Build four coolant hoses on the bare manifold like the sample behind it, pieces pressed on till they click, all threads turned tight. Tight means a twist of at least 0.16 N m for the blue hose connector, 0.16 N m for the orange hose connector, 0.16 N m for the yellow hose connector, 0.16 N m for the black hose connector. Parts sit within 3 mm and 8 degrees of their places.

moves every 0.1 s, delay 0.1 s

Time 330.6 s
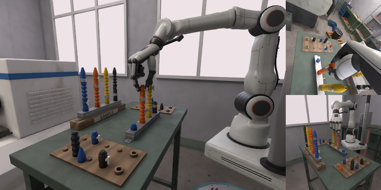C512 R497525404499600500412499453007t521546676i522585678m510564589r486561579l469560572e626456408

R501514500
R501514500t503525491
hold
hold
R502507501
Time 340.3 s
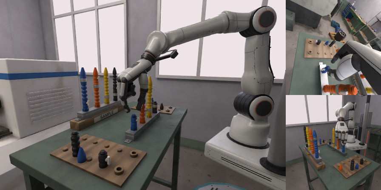C512 R488542385500600501414500450014t521542677i523591678m509564590r486560580l469559573e616457408

R484484460t500499500i499501500m499499510r500499506l500499504
R481499454500498500500i499500500m499500508
R480507453499498500500m499502505r500500503l501500502
R481514453499498500500m500500503r500500503l501500502
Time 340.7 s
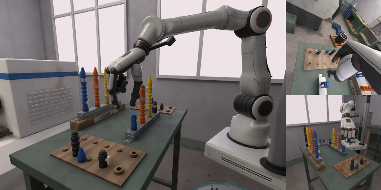C512 R482534370500600501415501447020t521537677i522596678m509561602r486557589l469556579e610458405

R481518455499498501500m500500503r500500503l501500502
R482520456499498502500r500500503l500500502
R483522459499498502500l500500503
R487522467
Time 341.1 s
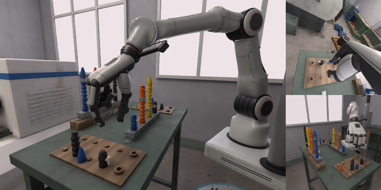C512 R474541350500600501417501445020t521537677i522596678m509561605r486557592l470556582e597462399

R491521477
R496512489l501499501
hold
R501500501499499501500
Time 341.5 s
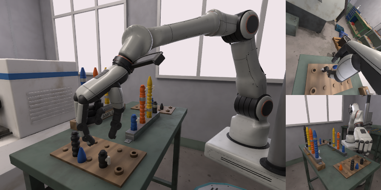C512 R470549339500600501417500444020t521537677i522596678m509561605r486557593l470556584e590465395

hold
hold
hold
hold
R500511500
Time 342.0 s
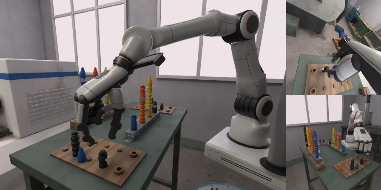C512 R470549339499600500418500443020t521537677i522596678m509561605r486557593l470555584e591465395

R500524500499501500500
R500529500
R501523501t500503500i500496500
R501517501t500505500i500494500
